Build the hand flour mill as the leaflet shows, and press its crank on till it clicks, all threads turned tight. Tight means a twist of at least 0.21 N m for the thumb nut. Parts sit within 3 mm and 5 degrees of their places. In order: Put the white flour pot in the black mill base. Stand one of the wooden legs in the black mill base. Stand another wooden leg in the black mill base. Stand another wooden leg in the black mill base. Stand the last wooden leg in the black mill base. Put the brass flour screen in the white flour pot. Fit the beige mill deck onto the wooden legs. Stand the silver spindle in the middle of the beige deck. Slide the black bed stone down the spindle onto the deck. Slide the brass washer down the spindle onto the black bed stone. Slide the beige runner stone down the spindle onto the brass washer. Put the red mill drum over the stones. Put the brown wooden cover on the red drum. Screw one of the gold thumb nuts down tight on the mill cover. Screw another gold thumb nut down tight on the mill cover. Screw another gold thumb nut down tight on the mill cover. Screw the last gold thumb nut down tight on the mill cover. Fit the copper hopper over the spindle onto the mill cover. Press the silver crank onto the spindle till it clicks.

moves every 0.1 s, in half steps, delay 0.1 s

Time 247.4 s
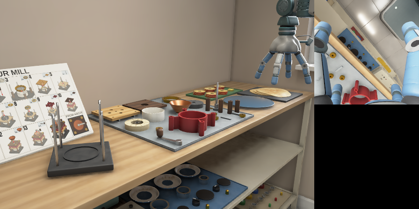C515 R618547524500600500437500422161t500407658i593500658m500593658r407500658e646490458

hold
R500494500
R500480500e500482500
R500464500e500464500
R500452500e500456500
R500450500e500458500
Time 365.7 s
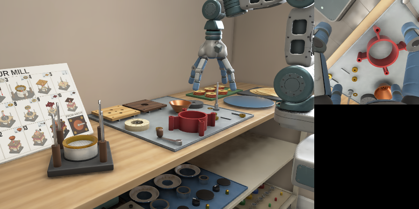C515 R550550511500600500430500571161t500407657i593500658m500593657r407500657e603475469

B463500500
B474500500
B485500501
B496500502
B502500509
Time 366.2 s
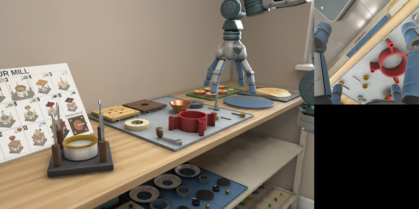C515 R561550500500600500430500571161t500407657i593500658m500593657r407500657e616475456

B504500520
B505500532
B507500542
R498500500 B509500551
B511500558
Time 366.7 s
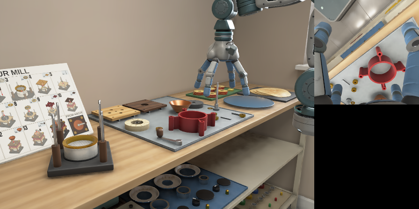C515 R550551491500600500423500563161t500407657i593500658m500593657r407500657e611475454

R498500498 B511501565
B512501571
R500500498500498500500 B513501574
B513501576
R500500500 B513501577
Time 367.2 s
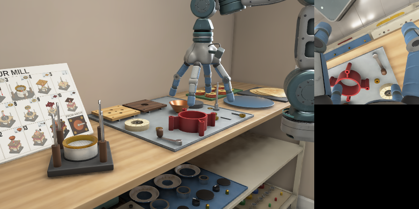C515 R526551461500600500407500537161t500407657i593500658m500593657r407500657e595475442

B514501577
B513501574
B512501570
B511501565
B510501558
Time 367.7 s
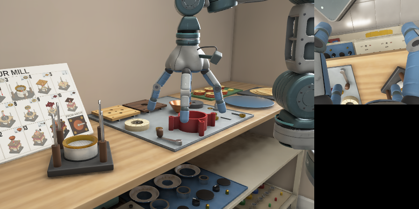C515 R515551429500600500401500512161t500407657i593500658m500593657r407500657e587475430

B509501549
B507500540
R500500502 B505500530
B504500521
R500500504 B502500510
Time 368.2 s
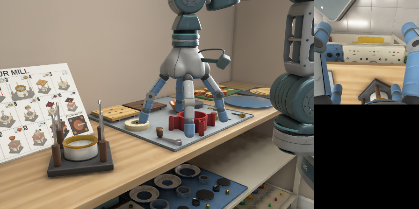C515 R511551408500600500400500496161t500407657i593500658m500593657r407500657e582475420

R500500504500502500500 B502500499
B505500487
B510500475
B514500465
R498500502 B518499456
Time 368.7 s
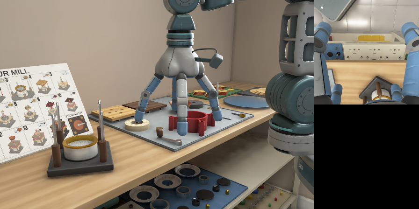C515 R506551415500600500400500502161t500407657i593500658m500593657r407500657e577475422

R500500502 B522499447
B525499440
B528498434
R500500502 B530498428
R500500504 B532498425
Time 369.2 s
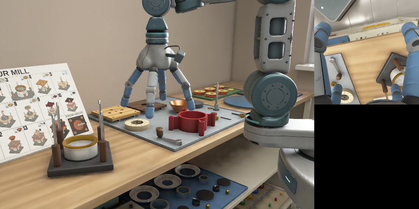C515 R494551448500600500403500526161t500407657i593500658m500593657r407500657e564475438

B533498424
B533497422
B532497423
B531497427
B530498433
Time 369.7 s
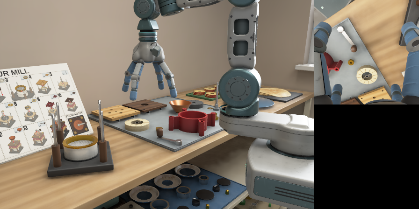C515 R489551488500600500414500551161t500407657i593500658m500593657r407500657e555475456

B527498438
B524498443
B521498451
B517499461
R498500498 B513499471
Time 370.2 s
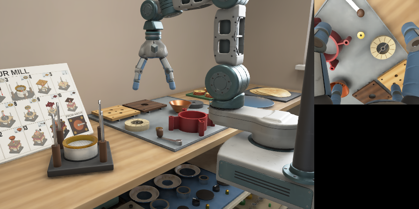C515 R494551523500600500428500570161t500407657i593500658m500593657r407500657e551475479

B509499480
B504499490
R500498498
R500498496
hold
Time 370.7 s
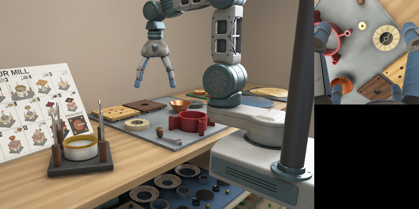C515 R495550527500600500431500572161t500407657i593500658m500593657r407500657e550475482

hold
hold
R491488507 B500500500
R481482519
R464504534
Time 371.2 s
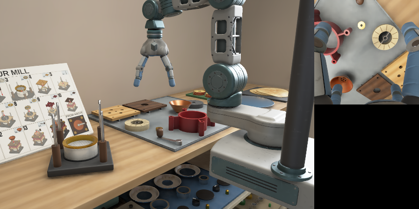C515 R494549528500600500431500572161t500407657i593500658m500593658r407500657e550475482

R447534546
R436550556
R436554558
R436554558
R436554558502498502500
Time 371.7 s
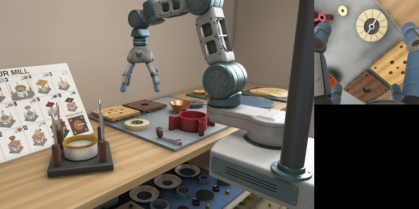C515 R479559541501600499431501572161t500407657i593500658m500593658r407500657e535479495

R434554557
R434554557
R436554558
R436554558
R438550554
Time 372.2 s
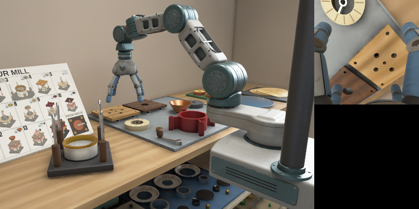C515 R462573557501600499430501572161t500407657i593500658m500593658r407500657e517493510

R444544548
R457534537
R470524526
R483512513
hold
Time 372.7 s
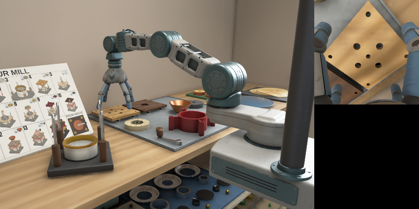C515 R450583567500600500430500572161t500407657i593500658m500593658r407500657e505515519

hold
hold
R498522500
R496542498
R496548498
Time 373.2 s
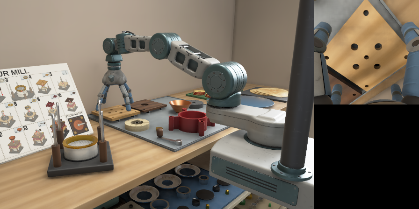C515 R450586567500600500430500572161t500407657i593500658m500593658r407500657e505517520

R498540498
R500522500
R502508500
hold
Rt500505500i495500500m500495500r505500500
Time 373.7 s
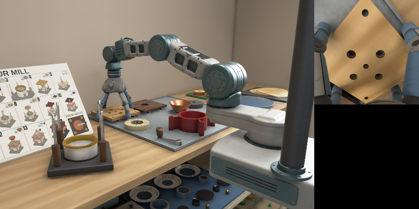C515 R450593566500600500430500572161t500407657i593500658m500593658r407500657e504518520

hold
Rt500505500m500495500r505500500
Rt500501500i499500500m500499500r502500500
Rt500506502i492500503m500491503r509500503
Rt500511503i483500504m500483505r518500505
Rt500515504i478500505m500477506r523500506
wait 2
R500478500
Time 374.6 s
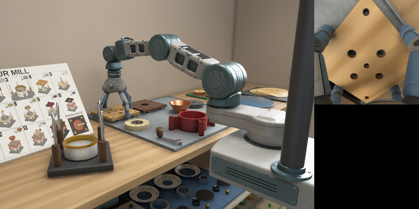C515 R450593566500600500430500572156t500413658i587500658m500588658r412500658e504518520

R500452498
R502422494
R505406486
R507408462500504500500
R509422434500508498500
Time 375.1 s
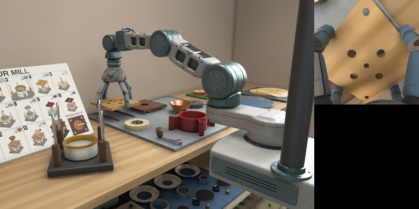C515 R450578565500600500430500572156t500413658i587500658m500588658r412500658e505513518

R508440412500510498500
R509454402500512500500
R509464400498514500500
R509468398498514500500
R505470396498514498500
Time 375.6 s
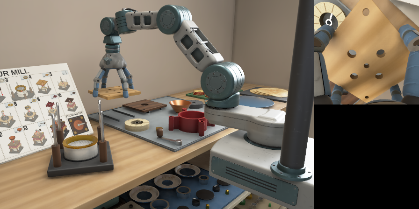C515 R452563543499600500438499578156t500413658i587500658m500588658r412500658e512493502

R503468396498514498500
R501468398500514500500
R499468398500514500500
R495468397498514500500
R489468399498512498500
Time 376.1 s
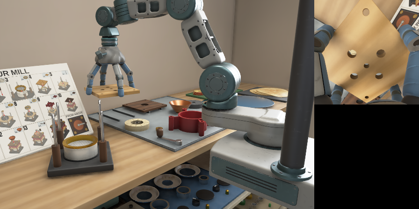C515 R453555515499600501449499586156t500413658i587500658m500588658r412500658e519482485

R487468401498514498500
R481466398500514500500
R479466400500514500500
R475466402500514500500
R471468404498514500500
